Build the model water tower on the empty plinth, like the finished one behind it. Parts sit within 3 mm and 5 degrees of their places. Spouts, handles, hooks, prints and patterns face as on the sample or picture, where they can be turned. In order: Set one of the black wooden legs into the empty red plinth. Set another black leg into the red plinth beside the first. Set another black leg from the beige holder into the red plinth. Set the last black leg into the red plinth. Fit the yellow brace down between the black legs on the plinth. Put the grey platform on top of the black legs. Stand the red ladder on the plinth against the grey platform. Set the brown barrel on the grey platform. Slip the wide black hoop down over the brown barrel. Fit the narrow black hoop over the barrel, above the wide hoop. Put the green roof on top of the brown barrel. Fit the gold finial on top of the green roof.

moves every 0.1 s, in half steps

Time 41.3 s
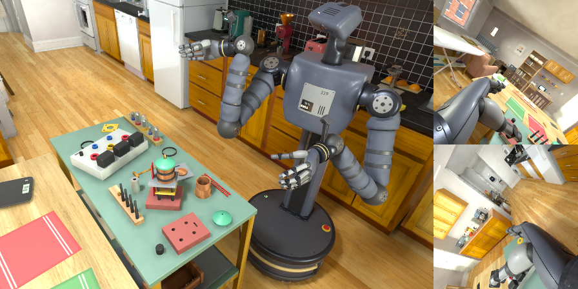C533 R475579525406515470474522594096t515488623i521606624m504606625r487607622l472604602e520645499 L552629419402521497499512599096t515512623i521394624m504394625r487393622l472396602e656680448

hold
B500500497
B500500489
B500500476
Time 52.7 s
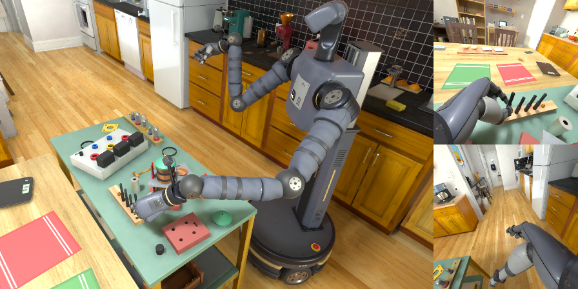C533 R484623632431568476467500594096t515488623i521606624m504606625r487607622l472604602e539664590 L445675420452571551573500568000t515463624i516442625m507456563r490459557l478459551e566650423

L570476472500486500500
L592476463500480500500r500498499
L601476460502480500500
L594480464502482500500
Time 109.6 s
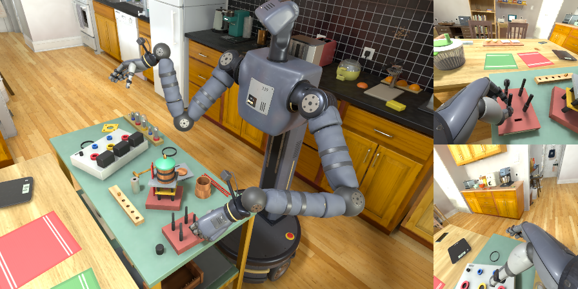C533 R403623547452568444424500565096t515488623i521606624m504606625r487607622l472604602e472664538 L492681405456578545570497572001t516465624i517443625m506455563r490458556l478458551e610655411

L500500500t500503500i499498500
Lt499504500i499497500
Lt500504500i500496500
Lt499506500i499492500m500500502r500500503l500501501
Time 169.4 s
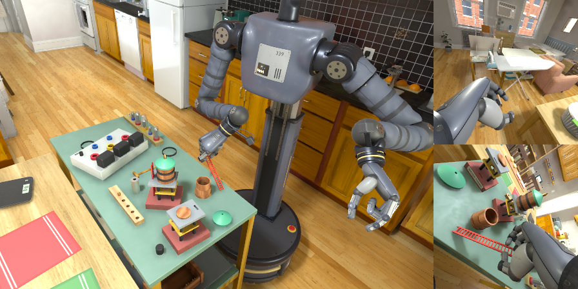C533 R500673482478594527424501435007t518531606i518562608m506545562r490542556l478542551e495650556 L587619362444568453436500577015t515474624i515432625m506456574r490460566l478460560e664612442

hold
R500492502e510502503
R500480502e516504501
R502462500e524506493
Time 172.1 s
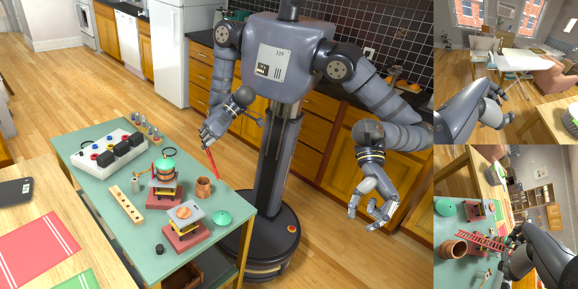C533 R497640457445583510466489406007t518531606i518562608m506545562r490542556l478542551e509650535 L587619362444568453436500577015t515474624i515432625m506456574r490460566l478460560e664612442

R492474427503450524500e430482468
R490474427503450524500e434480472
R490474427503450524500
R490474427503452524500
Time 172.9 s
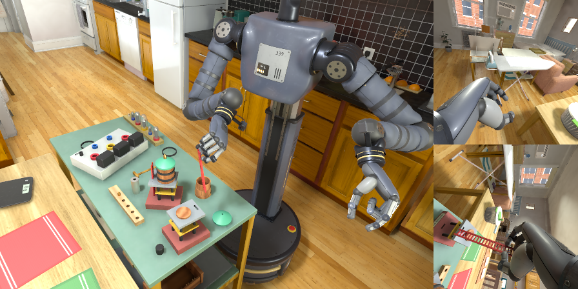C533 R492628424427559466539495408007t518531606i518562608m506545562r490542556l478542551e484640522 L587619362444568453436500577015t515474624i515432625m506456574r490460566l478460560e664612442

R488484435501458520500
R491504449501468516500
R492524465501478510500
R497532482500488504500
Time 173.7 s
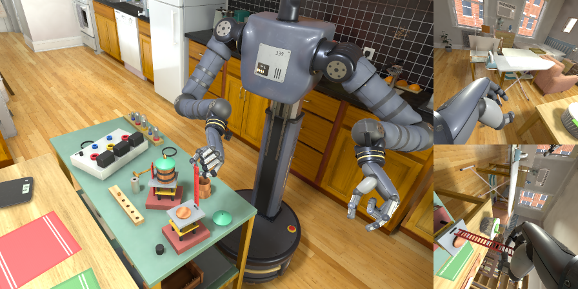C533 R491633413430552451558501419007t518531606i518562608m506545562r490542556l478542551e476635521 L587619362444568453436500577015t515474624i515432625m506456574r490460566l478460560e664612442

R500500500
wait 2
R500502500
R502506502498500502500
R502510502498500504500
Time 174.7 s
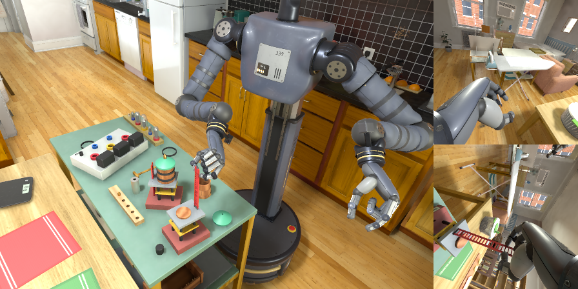C533 R491636414429549450558501419007t518531606i518562608m506545562r490542556l478542551e476636523 L587619362444568453436500577015t515474624i515432625m506456574r490460566l478460560e664612442

R500506500
R500506500
R500506500
hold
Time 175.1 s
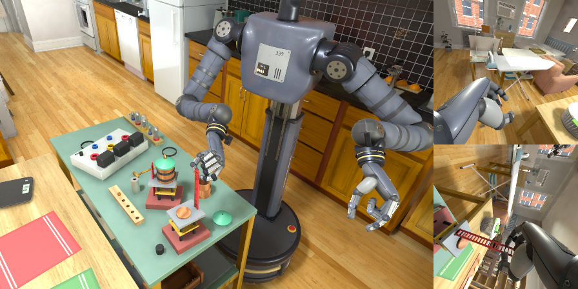C533 R491637414429549450558501419007t518531606i518562608m506545562r490542556l478542551e477636523 L587619362444568453436500577015t515474624i515432625m506456574r490460566l478460560e664612442

hold
hold
R500502500
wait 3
R500506502
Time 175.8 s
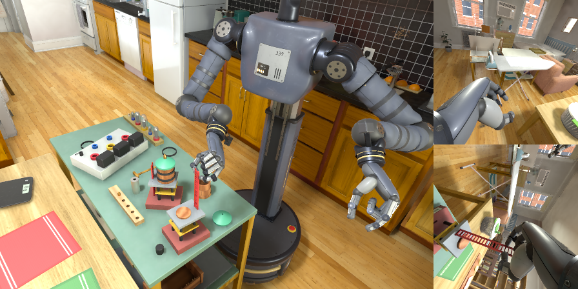C533 R491637414429549450558501419007t518531606i518562608m506545562r490542556l478542551e477637524 L587619362444568453436500577015t515474624i515432625m506456574r490460566l478460560e664612442

R500514502
R498526500
R500534500
R500542500500498500500
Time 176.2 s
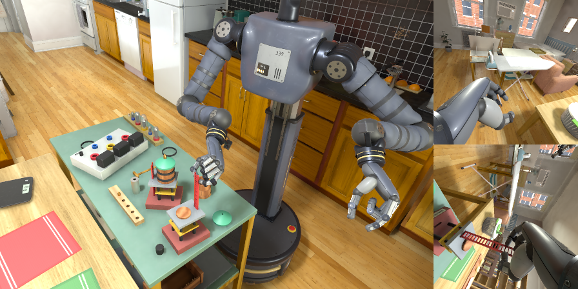C533 R491642414429550450558501419007t518531606i518562608m506545562r490542556l478542551e478638525 L587619362444568453436500577015t515474624i515432625m506456574r490460566l478460560e664612442

R500546500
R500548502
R500546502
R500536502
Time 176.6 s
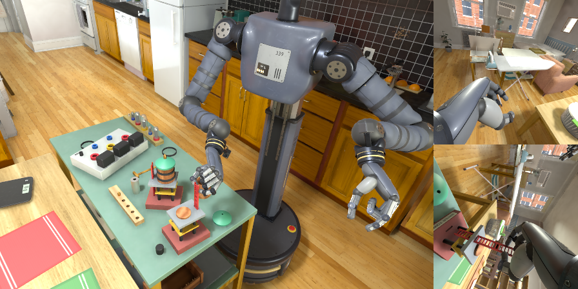C533 R491652414429550449559501419007t518531606i518562608m506545562r490542556l478542551e480640529 L587619362444568453436500577015t515474624i515432625m506456574r490460566l478460560e664612442

R500522500
R500512500
hold
hold
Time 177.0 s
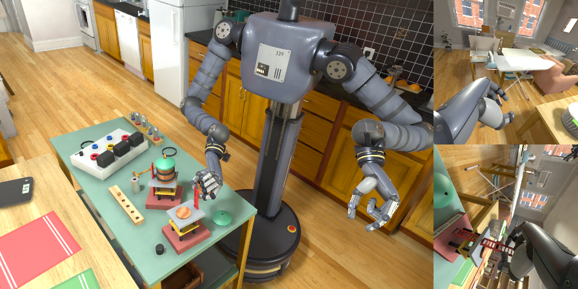C533 R491655414429549449559501419007t518531606i518562608m506545562r490542556l478542551e480641530 L587619362444568453436500577015t515474624i515432625m506456574r490460566l478460560e664612442

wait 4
R500504500
R500510500
R500512500
R500510500
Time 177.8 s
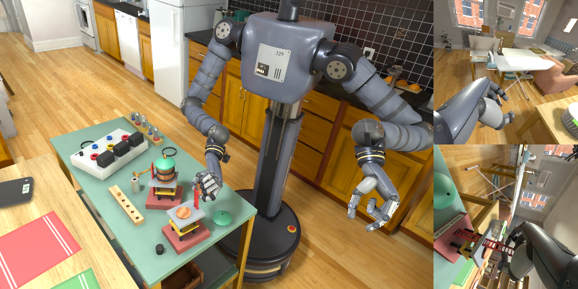C533 R491657414429549449559501419007t518531606i518562608m506545562r490542556l478542551e481641530 L587619362444568453436500577015t515474624i515432625m506456574r490460566l478460560e664612442

R500506500
hold
hold
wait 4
R500508502
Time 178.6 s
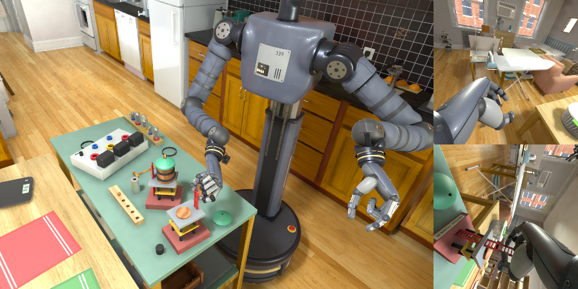C533 R491658414429549449559501419007t518531606i518562608m506545562r490542556l478542551e481641530 L587619362444568453436500577015t515474624i515432625m506456574r490460566l478460560e664612442

R500516502
R500518502
R500516500
R500512500
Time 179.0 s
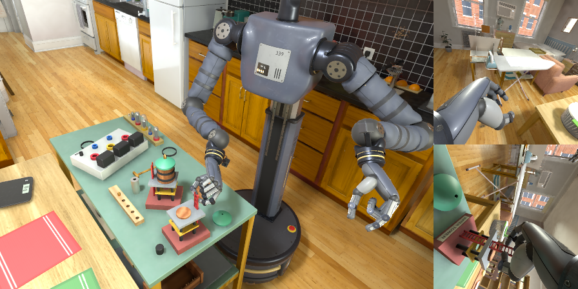C533 R491661414429549449559501419007t517531606i518562608m506545562r490542556l478542551e482642531 L587619362444568453436500577015t515474624i515432625m506456574r490460566l478460560e664612442

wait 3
Rt501505498r500501500
hold
hold
Rt501510496i502488494m500500502r500500501l501499501
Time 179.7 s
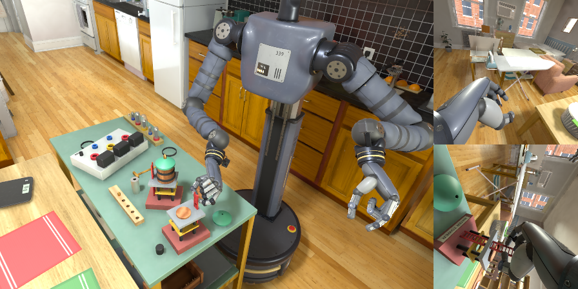C533 R491662414429549449559501419007t517531607i518562608m506545562r490543556l478542551e482642531 L587619362444568453436500577015t515474624i515432625m506456574r490460566l478460560e664612442

Ri502489494m500500501
Rt501504498i501496498r500499500l500500501
Rt500499499i500501500m500500499r500500499l500501499
Rt500498499i499503500
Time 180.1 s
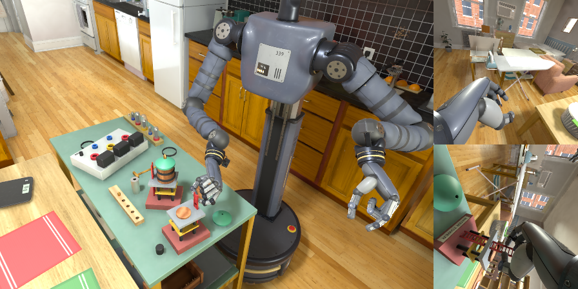C533 R491662414429549449559501419007t517531607i518561608m506545563r490542556l478542551e482642531 L587619362444568453436500577015t515474624i515432625m506456574r490460566l478460560e664612442

Rt500496501i499504500
Rt500495501i499506500m500499502r500499502l500499501
Rt500496500m500499507r500497503l501498505
R500498500t500498499m500498507r500499506l501497505
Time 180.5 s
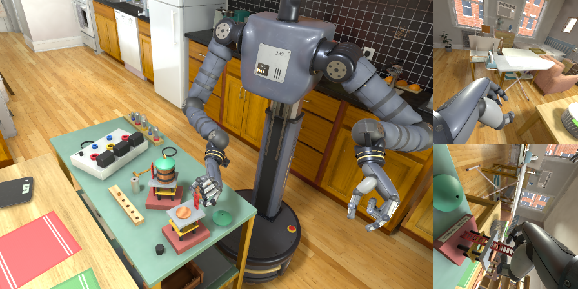C533 R491662414429550449559501419015t517526607i517567608m506544565r490541558l478541552e482642531 L587619362444568453436500577015t515474624i515432625m506456574r490460566l478460560e664612442

Rm500499507r500499504l500499503
Rm500500505r500500503l500500502
Rr500500502l500500502
Rm500501502r500500502
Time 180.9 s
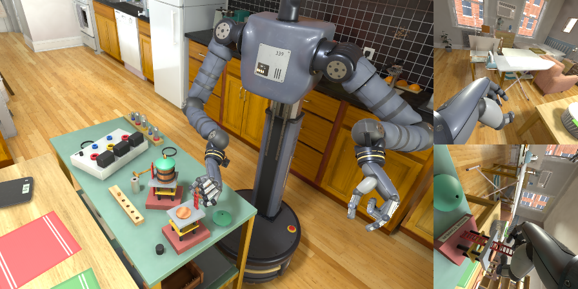C533 R491662414429549449559501419015t517525606i517568608m506543573r490540562l478540557e482642531 L587619362444568453436500577015t515474624i515432625m506456574r490460566l478460560e664612442

Rr500500502l500500502
Rm500500501r500500502
Rr500500502 Lt500505501i500494501m500500504
Rr500500502l501500501 Lt500516502i501486502m499495522
Lt500528501i503472501m498472543
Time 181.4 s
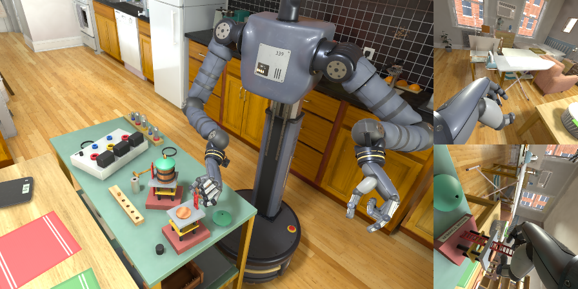C533 R491662414429549449559501419016t517525606i517568608m506543574r490540566l478540559e482642531 L587619362444568453436500577031t515484626i516421627m506455589r490460566l478460560e664612442

Rl501499501 Lt500531498i507470498m499449544
Lt500523497m501451526
Li505490497m502464507
Li502496499m502482500
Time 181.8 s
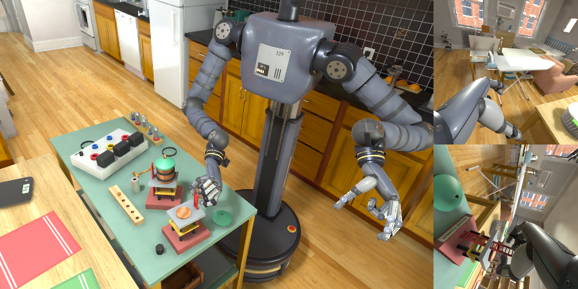C533 R491662414429549449559501419016t517525606i517568608m506543574r490540566l479539560e482642531 L587619362444568453436500577096t515511623i523396624m506403626r490460566l478460560e664612442

hold
Lm500497500
R500498502 L498500502t500496501i500508501m500504500
R508494506 L494504508500502500500t500488502i500512502m500512500
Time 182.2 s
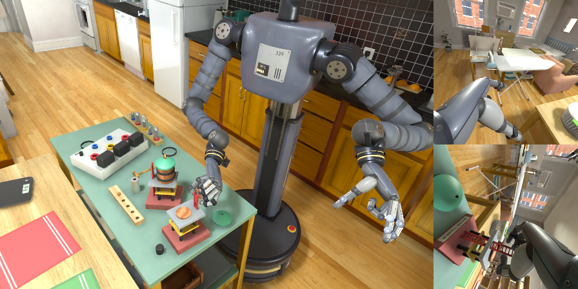C533 R491662414429549449559501419016t517525606i517568608m506543574r490540566l479539560e482642531 L586619362444568453436500577096t515511623i523396625m506395625r490460566l478460560e664612442

R517488513498502500500 L485508517500506500500t500487501i500512501
R529478524 L474516531500514498500t500494500i500505500m500505500
R530468534496504498500 L463524542500522498500t500497500i500503500m500504500e507502512
R510466541491510489500 L448534557500528498500t500497500i501500500e509504517
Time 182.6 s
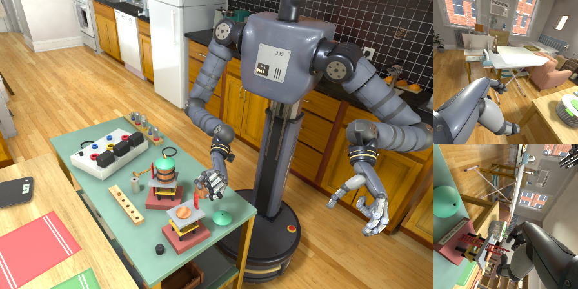C533 R496657419429549449558499418016t517525606i517568608m506543574r490540566l479539560e484644534 L581623368440569459443501582079t515500624i523407626m507405625r490460566l478460560e665613444

R479464545483518481500e503510544 L438542570500534498500t500489501i500504501m500506500r500500498l501500498e505508518
R455464549478526473500 L429546578500538498500t500498500i500501500m500501500r501500500l501501500e503510516
R441462555474530468500 L427548580500542498500t500492500i500505500m500505500r500500499l500500499e501510512
R437460556470532466500 L427548580500544498500t500504499i500499499m500499500r500500501l500500501e496510506
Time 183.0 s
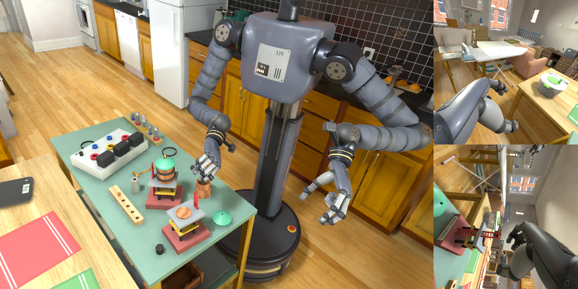C533 R488650429431555454541477412016t517525606i517568608m506543574r490540566l479539560e486646546 L566632384432570476468501595069t515494625i524410626m506410625r490460565l479461559e665615447

R437460556468534466500 L427548582500544498500e490514501
R437460554470534466500 L425546582500544498500e484516495
R437462554470534468500 L425548580500544498500t500503500e478520493
R437462556470534468500 L425548578500544498500e473522490
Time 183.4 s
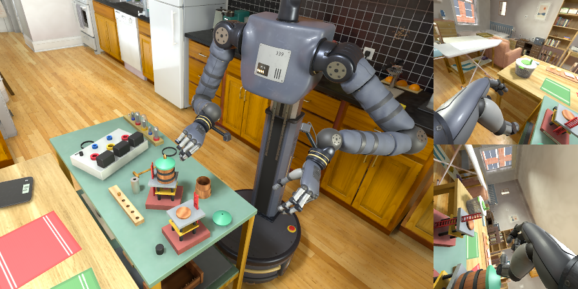C533 R475641441435563457510451414016t517525606i517568608m506543574r490540566l479539560e492649558 L550643402430571498499502600073t515497624i524409625m506409625r490460566l479461560e662619446

R436464558470534466500 L425548580500544498500e465524486
R436466558470534466500 L425548580500544496500
R434468558470534466500 L423548580500544496500
R432468558470534466500 L423548578500544498500
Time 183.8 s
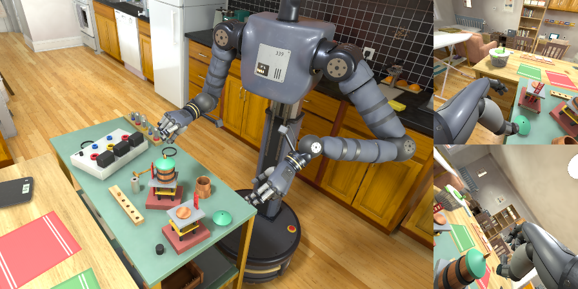C533 R461634453442570457475435428016t517525606i517568608m506543574r490540566l479539560e500650565 L533653420434573520531502595074t515498624i524409625m506409625r490460566l479461560e653625443

R432470558470534466500 L423548578500542498500
R434474558470532466500 L423548580500542498500
R434476560470532466500e510500503 L423548580500542496500
R434476560470534466500e494498504 L423550578500538496500
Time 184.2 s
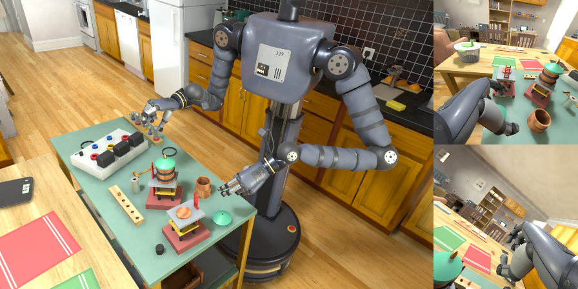C533 R447628466451574454443433453016t517525606i517568608m506543574r490540566l479539560e505651566 L517663437445574539559501581074t515498624i524409625m506409625r490460566l479461560e639632439

R434478560470534466500e496500492 L427550574500534498500
R434482558470534466500e490500491 L440548563500524498500
R436484558470534466500e478498493 L455546547500516500500
R436484558470534466500e481500483 L470536532500508500500
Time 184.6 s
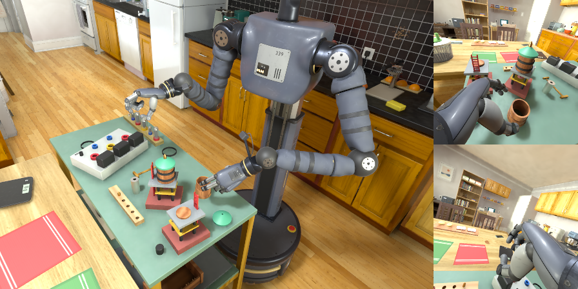C533 R433625478458575449419444485016t517525606i517568608m506543574r490540566l479539560e503650565 L504674451454574549573500568074t515498624i524409625m506409625r490460566l479461560e625637439

R436486558472532466500e486502473 L483522517
R439488556472532466500e478498473 L494510508
R438490558470534464500e467494480
R436488560470534464500e463494476 L500502500
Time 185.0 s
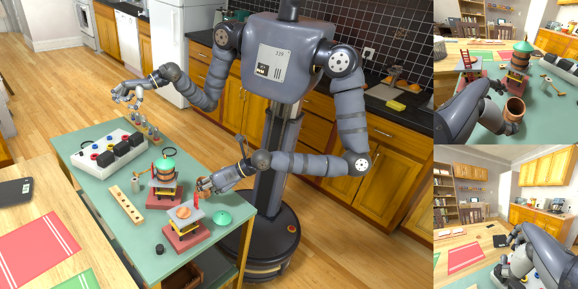C533 R420622490465573442407468516016t517525606i517568608m506543574r490540566l479539560e498650560 L502677454455574550574500567074t515498624i524409625m506409625r490460566l479461560e623639441

R436488558472532466500e464494466
R445490551476528470500e466494464
R453492543479524477500
R468494530487518483500
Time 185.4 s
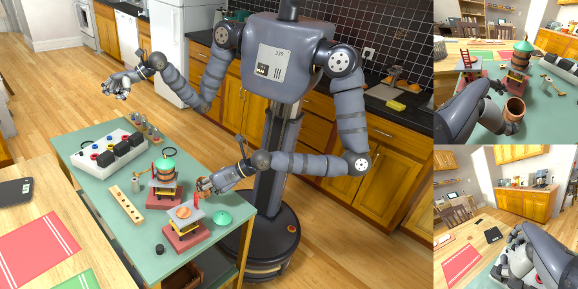C533 R407620500468569435408494539016t517525606i517568608m506543574r490540566l479539560e491648553 L502677454455574550574500567074t515498624i524409625m506409625r490460566l479461560e622639441

R481496519493510490500
R491498510496506496500
hold
R500500500
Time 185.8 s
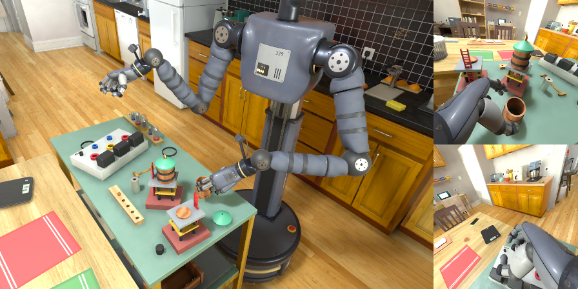C533 R405619503468568434410500544016t517525606i517568608m506543574r490540566l479539560e489648551 L502677454455574550574500567074t515498624i524409625m506409625r490460566l479461560e622639441

hold
hold
L496506504
L491514510
L487522515
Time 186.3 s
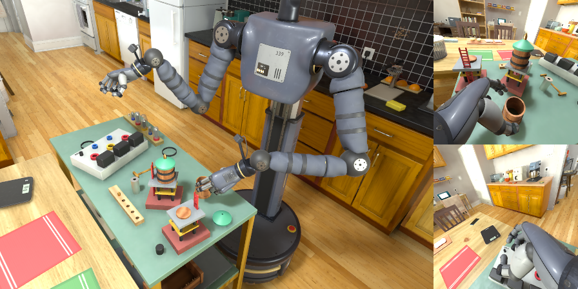C533 R405619503468568434410500544016t517525606i517568608m506543574r490540566l479539560e489648551 L501679455455574550574500567074t515498624i524409625m506409625r490460566l479461560e621640442

L483526519
L485524517
L491518513
L496510506
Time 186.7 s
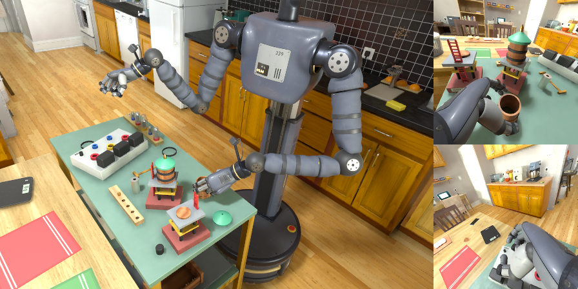C533 R405619503468568434410500544016t517525606i517568608m506543574r490540566l479539560e489648551 L498683458455574550574500567074t515498624i524409625m506409625r490460566l479461560e618643445

hold
L500500500
Lt500496500i500505500m500504500
Lt500495500m500505500
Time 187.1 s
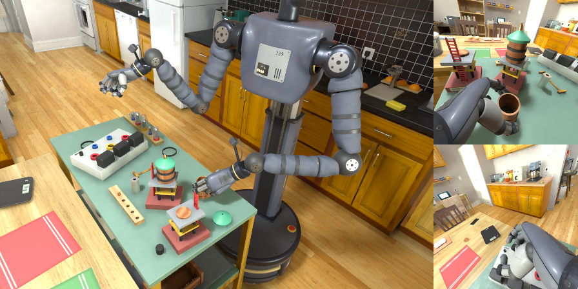C533 R405619503468568434410500544016t517525606i517568608m506543574r490540566l479539560e489648551 L498684458455574550574500567070t515496624i524411625m506411625r490460566l479461560e618643446

Lt500495500i500505500m500505500
Lt500495500i500505500m500505500
Lt500495500i500505500m500505500
Lt500495500i500505500m500505500
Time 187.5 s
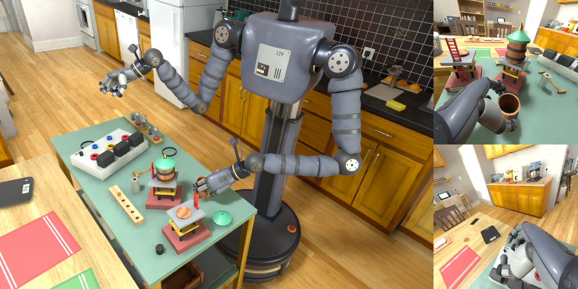C533 R405619503468568434410500544016t517525606i517568608m506543574r490540566l479539560e489648551 L498684458455574550574500567058t515490624i524418625m506417626r490460566l479461560e618643446

Lt500496500i500505500m500505500
Lt500496500i500505500m500505500
Lt500496500i500505500m500505500
Lt500499500i500501500m500501500
Lt500494500i500501500m500502499r500500499l500500499
Lt500489499i500503500m500504499r500500497l500500497
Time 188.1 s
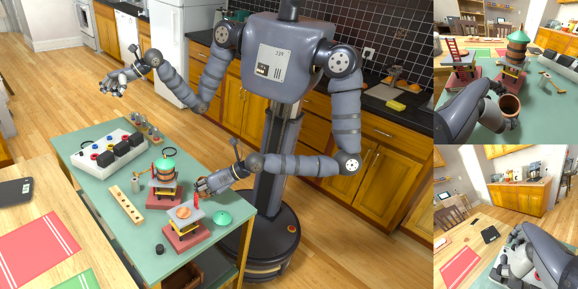C533 R405619503468568434410500544016t517525606i517568608m506543574r490540566l479539560e489648551 L498684458455574550574500567052t515488625i524422625m506421626r490460566l479461559e618643446

Lt501488499i499505500m500505499l501500497
Lt501487498i499507499m500507498r500500497
Lr500500497l501499498
Ll500500498
Lm500507499r500500497l500500498
